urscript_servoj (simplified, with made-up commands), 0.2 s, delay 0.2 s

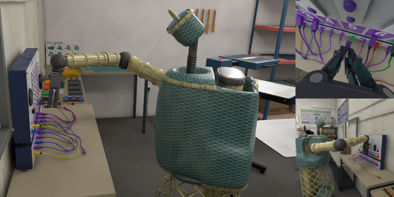R joints 103 39 87 98 -74 -78 35, 775 -67 164, 6 27 -96, 41 -88 -23, 12. Torso joints 551. Base. Camera 46 1353 694, 14 -95 -30, -99 -16 5
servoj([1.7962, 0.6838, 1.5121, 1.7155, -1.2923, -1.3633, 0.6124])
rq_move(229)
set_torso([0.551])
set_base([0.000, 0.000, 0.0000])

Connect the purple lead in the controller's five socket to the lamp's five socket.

servoj([1.7973, 0.6535, 1.5040, 1.6660, -1.2910, -1.3609, 0.5791])
rq_move(255)
set_base([0.000, 0.000, -0.0005])
